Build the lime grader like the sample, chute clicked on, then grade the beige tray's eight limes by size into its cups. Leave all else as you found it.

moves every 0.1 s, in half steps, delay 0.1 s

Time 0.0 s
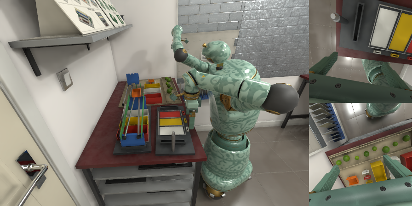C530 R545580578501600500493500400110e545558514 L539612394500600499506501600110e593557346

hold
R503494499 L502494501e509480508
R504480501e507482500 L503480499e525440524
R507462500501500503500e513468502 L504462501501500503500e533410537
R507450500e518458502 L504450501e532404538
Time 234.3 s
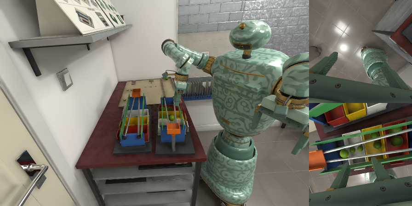C530 R524602429482598492501508600054e522541508 L591588334500600500457501590110e661514337

R468512623502498497500
R472514624503498495500e539526621
R475514626
R478514625504500498500
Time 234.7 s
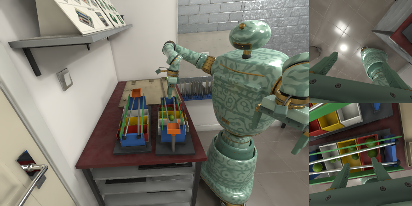C530 R517605456485599493501507600054e531548536 L591588334500600500457501590110e661514337

R480514626504500498500
R483514626502500497500
R487514626503500495500
R490514626505498496500
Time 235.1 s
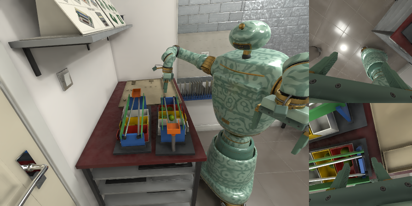C530 R513608484488599493501507600054e546564557 L591588334500600499457501590110e661514337

R492514627
R496516628504500498500
R500514628505500496500
R502514629505500496500
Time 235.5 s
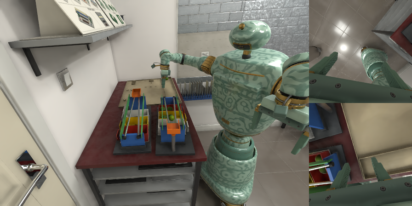C530 R511612515490599495499505600054e564582567 L591588334500600499457501590110e661514337

R505514629505500496500e578520524
R509514629505500496500e573496520
R512514629505500496500
R515514628
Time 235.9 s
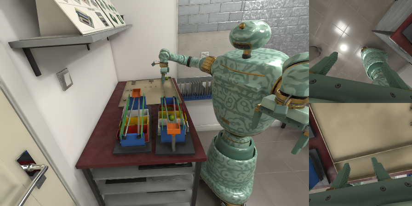C530 R513615539493600496499504600054e580584571 L591588334500600499457501590110e661514337

R516512629504500498500
R519512629502500497500
R519514629502500497500
R518514628505498496500
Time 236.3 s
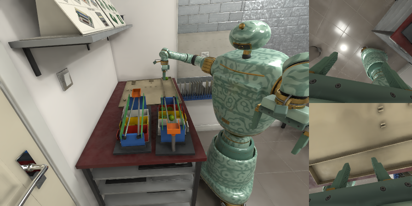C530 R517618567495600497499503600054e590581573 L591588334500600499457501590110e661514337

R518512628
R519512629504500498500e494488501
R519514626504500498500e480488501
R518514628504500498500e467484499
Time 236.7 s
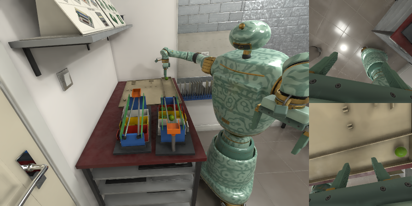C530 R521622598498600498498502600054e589578573 L591588334500600499457501590110e661514337

R516518622505500496500e449488497
R515528609
R511538580504498498500
R507544543
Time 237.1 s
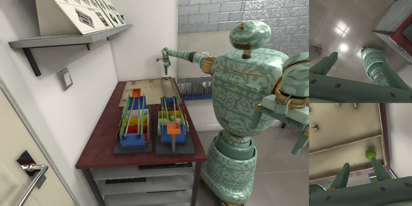C530 R525627620500600499498501600054e577576572 L591588334500600499457501590110e661514337

R500536517
R499516504
hold
hold
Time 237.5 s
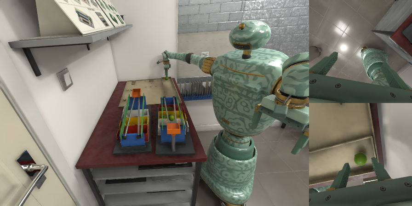C530 R525633623501600500497500600054e576578571 L591588334500600499457501590110e661514337

hold
R500522500
R500542500
R502544501
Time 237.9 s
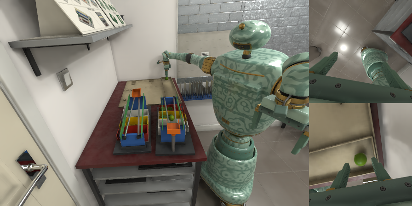C530 R525638623501600501498499600054e575579571 L591588334500600499457501590110e661514337

R502538501
R500522500
hold
hold
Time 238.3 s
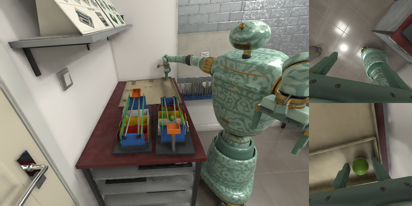C530 R525643623501600501497499600054e574581571 L591588334500600499457501590110e661514337

R502498501500500500480
hold
hold
hold
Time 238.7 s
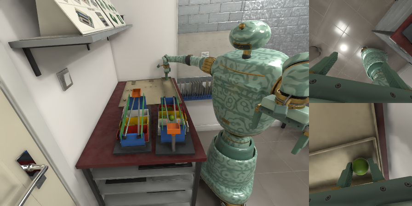C530 R525643623501600501497499600037e574581571 L591588334500600499457501590110e661514337

hold
hold
R501472498500500500497
R500444493e513484506
R501432467497500501500e539486507
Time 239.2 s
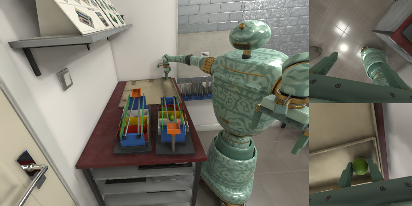C530 R525639623501600501497499600036e576579571 L591588334500600499457501590110e661514337

R499432437e558486510
R499448405498502499500e567494509
R497468380e559504506
R497478372496500499500e550512500
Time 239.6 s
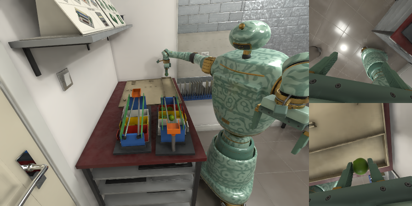C530 R524626607500600500498500600036e590578573 L591588334500600499457501590110e661514337

R498482371
R496482370496502499500
R496480370493502500500e506512499
R496480370e491516499
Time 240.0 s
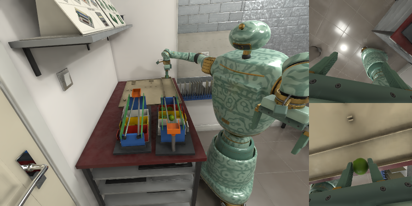C530 R524622579500600499499501600036e595581573 L591588334500600499457501590110e661514337

R496480370496500499500e481510499
R499480369496500499500e468512498
R499482369494500498500
R496480370
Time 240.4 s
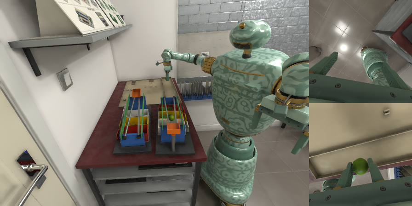C530 R523618550500600496499504600036e588583572 L591588334500600499457501590110e661514337

R498480371496502499500
R498480371496502499500e424500487
R496480370494500501500e413490482
R496480370494500501500e409474475
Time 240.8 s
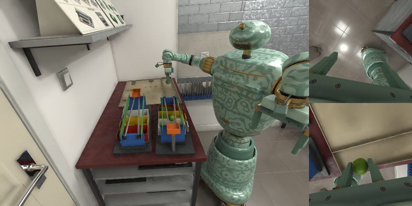C530 R522614522500600494500506600036e572581570 L591588334500600499457501590110e661514337

R498480371e403458466
R497478372496500499500
R498478371494502498500
R498478371
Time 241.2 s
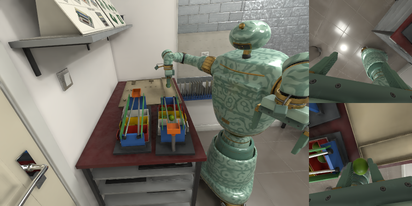C530 R521610494500600492501508600036e550569560 L591588334500600499457501590110e661514337

R498480371496500499500
R499480369494500501500
R496480370494502501500e427444398
R496480370
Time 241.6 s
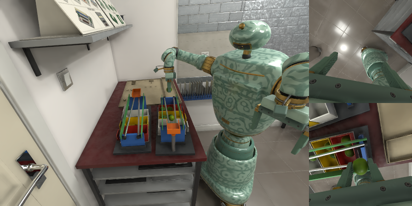C530 R520606466500600490501510599036e531555540 L591588334500600499457501590110e661514337

R498478371496500499500
R498478371493500500500
R498480371
R498480371496502499500
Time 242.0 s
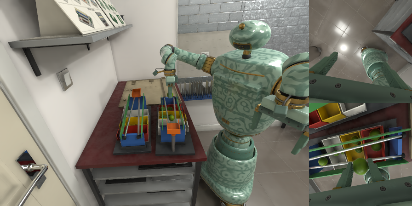C530 R519602438500599488502512599036e521549514 L591588334500600499457501590110e661514337

R496480370494502501500
R496480370
R498480371494500501500
R497482372
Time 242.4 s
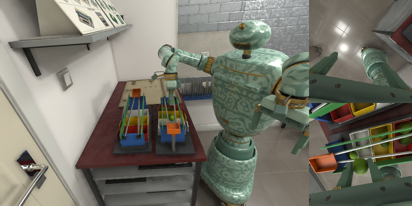C530 R519598410500599486503514599036e520546487 L591588334500600499457501590110e661514337

R498490378
R499520405496502502500
R500550440
R497560472
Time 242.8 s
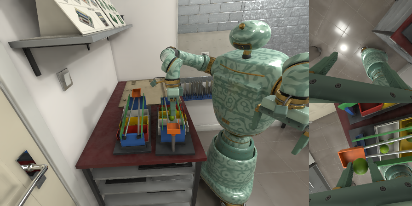C530 R518601386500599484504516599036e523549467 L591588334500600499457501590110e661514337

R498552492
R501530498
hold
R500500500
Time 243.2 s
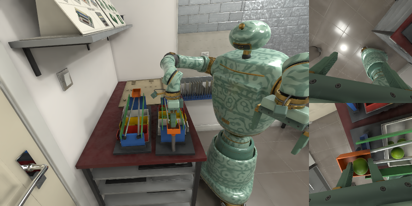C530 R518609384500599483504517599036e523553466 L591588334500600499457501590110e661514337

hold
hold
hold
R502498508500500500540
R502498518500500500540
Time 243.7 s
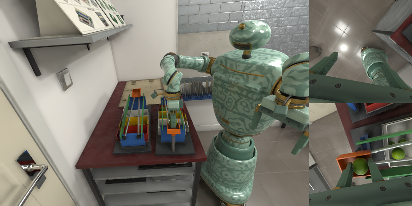C530 R518609385500599483504517599048e522553467 L591588334500600499457501590110e661514337

R501500530500500500535
R500500539
R503498543
R503498546
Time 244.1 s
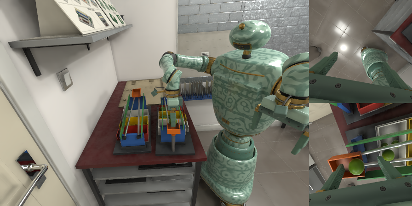C530 R518609393499599483504517598083e520553475 L591588334500600499457501590110e661514337

R503494543
R503486543
R502466550
R506452559
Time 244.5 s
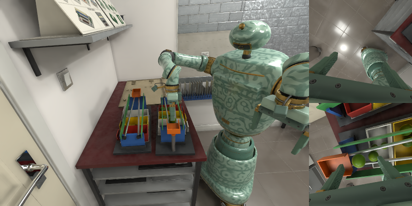C530 R518605403499599483504517598083e518551485 L591588334500600499457501590110e661514337

R518466570503500507500
R533490580507500514500e509468562
R542500588511500519500e512470561
R542502591511500519500e514474558
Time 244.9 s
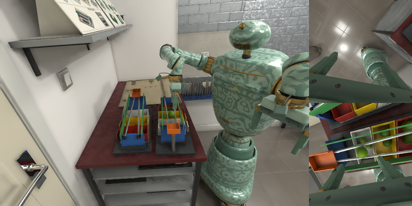C530 R525601420490599487502513599083e520544499 L591588334500600499457501590110e661514337

R533502576509500516500e512480549
R525500553508500510500e510486528
R513500528
hold
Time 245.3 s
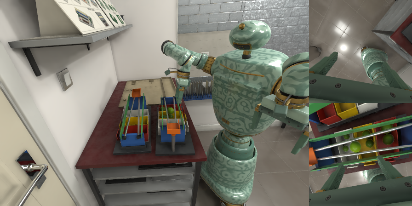C530 R530601432481598492501509600083e522542507 L591588334500600499457501590110e661514337

R502500501502500501500
hold
hold
hold
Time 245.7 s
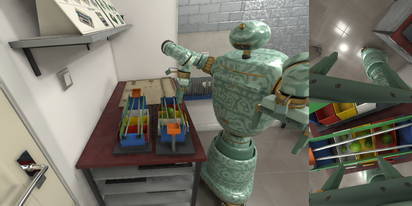C530 R530601432481598492501508600083e522541506 L591588334500600499457501590110e661514337

hold
R500498500
R499496502500500500487
R493486514
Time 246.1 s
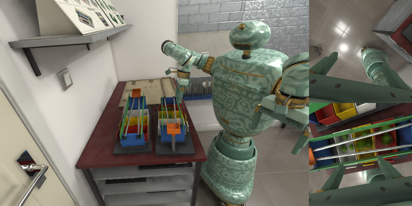C530 R530601432481598492501508600083e522541506 L591588334500600499457501590110e661514337

R485474529
R479464541
R476458546
R479464539
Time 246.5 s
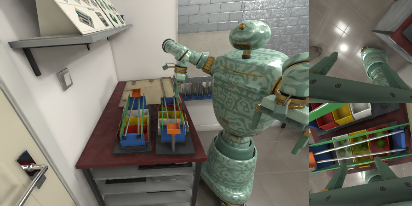C530 R525594440481598492501508600070e525540516 L591588334500600499457501590110e661514337

R485476526500502500500
R494488513
hold
hold
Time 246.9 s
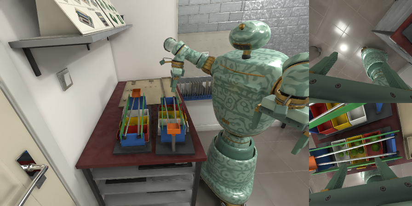C530 R523590444481598492502508600070e527539520 L591588334500600499457501590110e661514337

hold
hold
hold
hold
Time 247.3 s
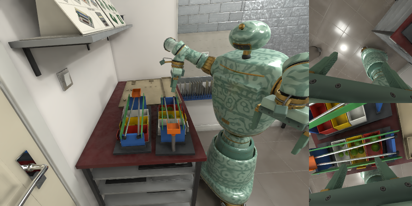C530 R523591444481598492502508600070e527539520 L591588334500600499457501590110e661514337

hold
hold
hold
hold
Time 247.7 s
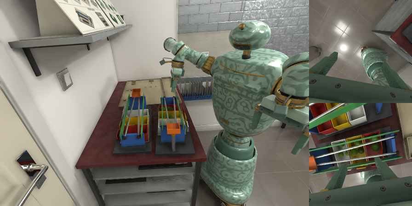C530 R523591444481598492502508600070e527539520 L591588334500600499457501590110e661514337

done
